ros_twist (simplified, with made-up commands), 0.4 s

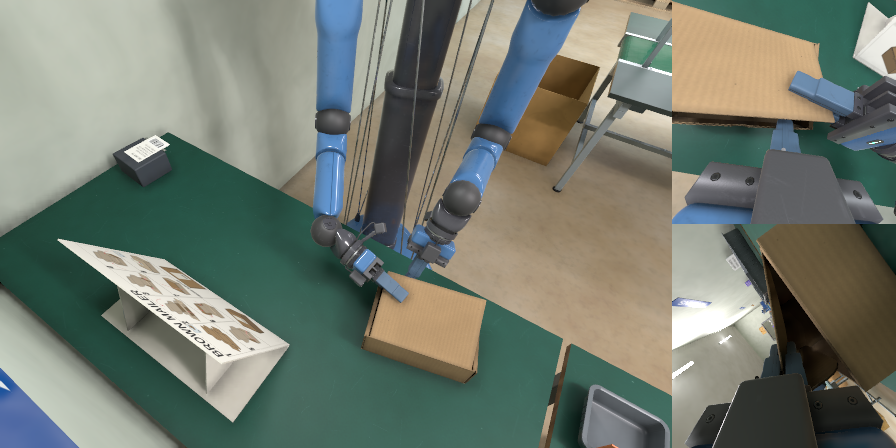R 525 18 122, 48 85 -23, -43 0 -90, 10. L 471 40 113, 42 -29 -86, -24 -95 21, 0. Base. Camera 933 -99 841, -63 -6 -78, -16 99 5

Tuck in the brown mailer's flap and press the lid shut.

right_twist: {linear: {x: -0.007, y: 0.001, z: -0.023}, angular: {x: -0.02, y: -0.24, z: 0.00}}
right_gripper: {position: 0.008}
left_twist: {linear: {x: -0.014, y: 0.001, z: -0.010}, angular: {x: 0.00, y: 0.00, z: 0.00}}
left_gripper: {position: 0.000}
cmd_vel: {linear: {x: 0.000, y: 0.000}, angular: {z: 0.000}}
